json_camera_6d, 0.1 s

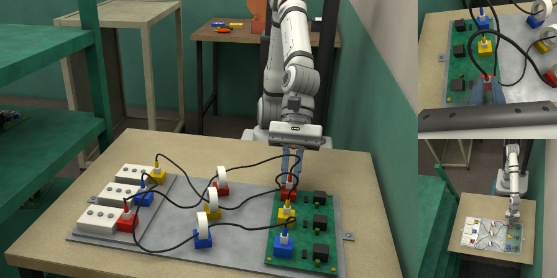R 175 86 850, -15 96 -22, -97 -11 22, 13. Base. Camera 519, 0 -89 -45
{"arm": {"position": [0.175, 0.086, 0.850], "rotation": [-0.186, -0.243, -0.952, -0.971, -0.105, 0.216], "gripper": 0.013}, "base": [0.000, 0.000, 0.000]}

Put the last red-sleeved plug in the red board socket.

{"arm": {"position": [0.174, 0.103, 0.856], "rotation": [-0.191, -0.209, -0.959, -0.971, -0.105, 0.216], "gripper": 0.000}, "base": [0.000, 0.000, 0.000]}
